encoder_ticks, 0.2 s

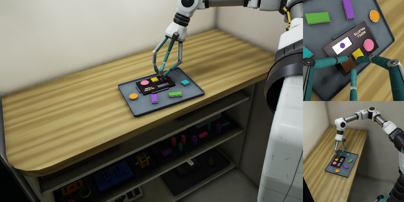R joints -36 96 38 100 -69 67 -160, 517 -377 49, 28 34 -90, 95 -22 22, 25, tips 0 -21 199, 13 8 198, -18 10 199. Torso joints 330. Base. Camera 80 389 577, 43 -66 -61, -87 -49 -8
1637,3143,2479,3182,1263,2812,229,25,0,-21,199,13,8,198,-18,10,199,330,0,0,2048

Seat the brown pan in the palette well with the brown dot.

1634,3146,2477,3179,1266,2810,221,10,0,-18,199,13,8,199,-15,6,198,330,0,0,2048
